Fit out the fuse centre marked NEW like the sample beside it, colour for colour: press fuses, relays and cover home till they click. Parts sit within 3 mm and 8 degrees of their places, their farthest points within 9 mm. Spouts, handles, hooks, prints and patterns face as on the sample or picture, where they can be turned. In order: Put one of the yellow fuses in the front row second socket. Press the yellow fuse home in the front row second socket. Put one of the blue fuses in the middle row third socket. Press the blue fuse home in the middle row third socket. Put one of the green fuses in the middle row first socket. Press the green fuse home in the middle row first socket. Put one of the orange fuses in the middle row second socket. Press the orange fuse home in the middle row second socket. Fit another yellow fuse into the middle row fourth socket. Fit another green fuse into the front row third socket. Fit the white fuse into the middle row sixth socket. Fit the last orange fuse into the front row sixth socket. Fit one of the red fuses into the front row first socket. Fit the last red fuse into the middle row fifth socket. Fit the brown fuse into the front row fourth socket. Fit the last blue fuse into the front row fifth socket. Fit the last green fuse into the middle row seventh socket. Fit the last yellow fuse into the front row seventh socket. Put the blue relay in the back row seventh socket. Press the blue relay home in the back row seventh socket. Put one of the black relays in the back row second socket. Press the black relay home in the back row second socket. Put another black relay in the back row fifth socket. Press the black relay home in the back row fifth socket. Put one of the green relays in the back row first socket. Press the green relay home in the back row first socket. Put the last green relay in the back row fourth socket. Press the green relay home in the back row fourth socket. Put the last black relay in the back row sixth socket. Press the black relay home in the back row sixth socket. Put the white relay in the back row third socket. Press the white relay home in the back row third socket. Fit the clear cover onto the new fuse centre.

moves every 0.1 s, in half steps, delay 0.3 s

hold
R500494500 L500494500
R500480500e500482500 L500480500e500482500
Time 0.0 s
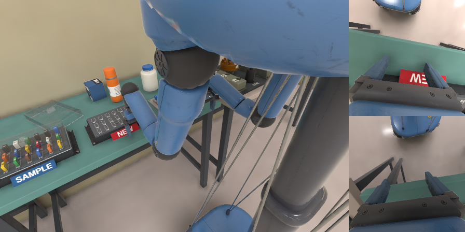C536 R535648458500600500417500444094e586615402 L446648426500600500417500444094e487610360

R500468500e502464499 L500466500e500464500
R500464500e502460499 L500464500e502460499
R502474499e502472499 L502476499e502472499
hold
L500498500
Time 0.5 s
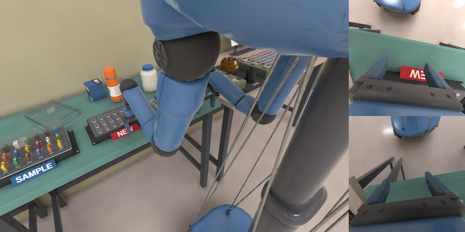C536 R535643459500600500417500444094e585611402 L446643426500600500417500444094e487606360

hold
hold
hold
R508500507500504500500 L500496500500500500497
R519500518500508500500 L500496500500500500487
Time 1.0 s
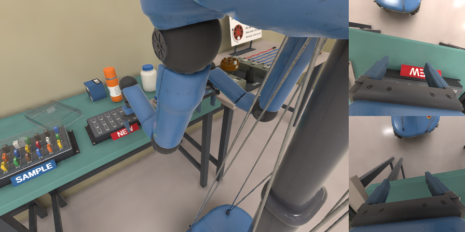C536 R535641459500600500417500444094e586608402 L446641426500600500417500444094e487602360

R535502536500516500500 L501494502
R552504551500524500500 L502490503500500500477
R569506560500530500500 L505486509
R582506561500532500500 L508484514500500500486
R591502553502534499500 L512482519
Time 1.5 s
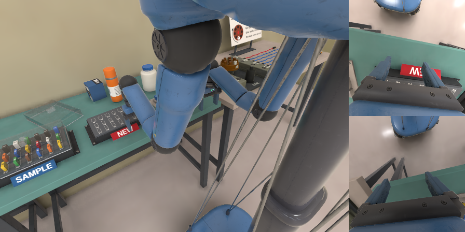C536 R541642464500600500412500452094e586607403 L446640426500600500417500444075e487602360

R598500546502534499500 L515482523500500500486
R604498536502534499500 L516484528
R605498528502534499500 L516484531501498502486
R606500519502534499500 L516486531
R608500515499534498500 L515488529500500500495
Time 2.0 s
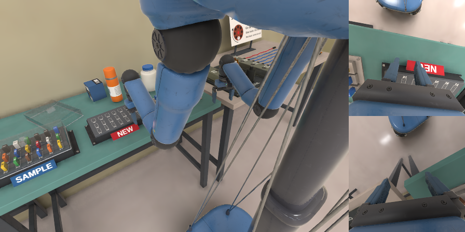C536 R568642480499600500401499485094e590607407 L450635432500600500417500444041e486600365

R609500507499534498500 L514492525
R608498500502534499500 L512496519
R608498493502534499500 L508498514
R607500485500534497500 L505498509
R606500477499536498500
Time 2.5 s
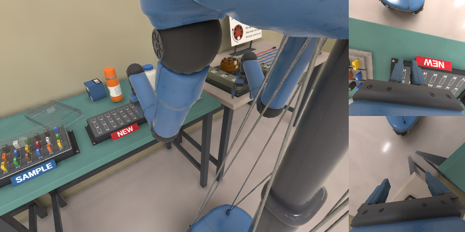C536 R595643483499600500401499515094e593607407 L453632439499600500418500443023e486598370

R604500471499536498500
R602498465500534497500
R598498460500532497500
R588500457499530498500
R574500461499526498500
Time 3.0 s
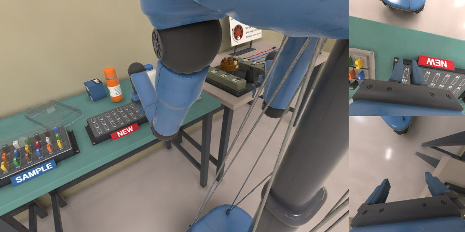C536 R625643478499600500412499547094e598607407 L454632441500600500418500443023e486598371

R550500469500518500500
R528498481500512500500 L500500500
R513498490
hold
R500500500
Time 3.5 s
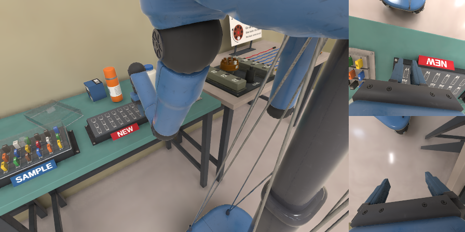C536 R644643468499600500425499566094e602607405 L454632441500600500418500443023e486598371

hold
B500499500
B503492500
B508479500
B513466500
B517455501
